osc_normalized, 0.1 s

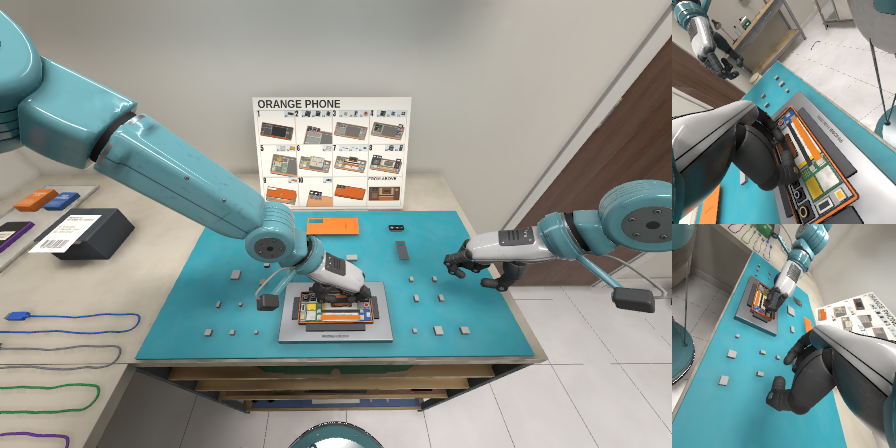R 383 -244 96, 0 0 -100, 42 91 0, 13, tips 18 27 106, 17 67 108, 6 43 74. L 378 -12 27, 1 0 -100, -1 100 0, 8, tips 17 -29 105, 18 -62 106, 6 -43 74. Base. Head 0 46. Camera 166 0 468, 70 0 -72, 0 -100 0

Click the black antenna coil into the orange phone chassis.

[0.000, 0.000, 0.000, 0.000, 0.000, 0.000, 0.72, 0.000, 0.000, 0.000, 0.000, 0.000, 0.000, 0.000, 0.000, 0.000, 0.005, 0.000, 0.012, 0.000, 0.000, 0.000, 0.73, 0.000, 0.000, 0.000, 0.000, 0.000, 0.000, 0.000, 0.000, 0.000, 0.000, 0.000, 0.000, 0.000, 0.000]
